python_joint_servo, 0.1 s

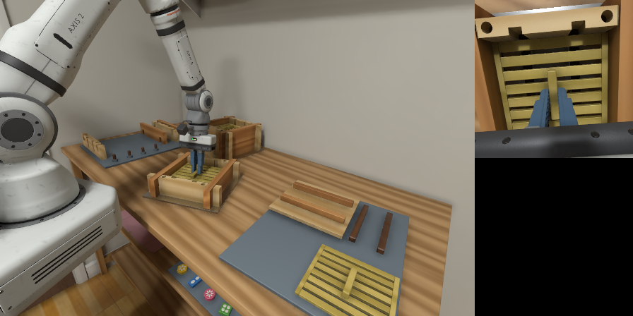R joints 19 34 122 -5 32 -16, 445 -141 62, -15 0 -99, -4 100 0, 11. Torso joints 546. Base. Camera -182 -507 413, 87 31 -39, 35 -94 2
arm.servo_j([0.325, 0.598, 2.125, -0.094, 0.565, -0.282])
arm.gripper.move(0.011)
torso.move(0.546)
base.move(0.000, 0.000, 0.000)

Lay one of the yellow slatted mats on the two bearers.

arm.servo_j([0.325, 0.608, 2.124, -0.096, 0.555, -0.281])
arm.gripper.move(0.000)
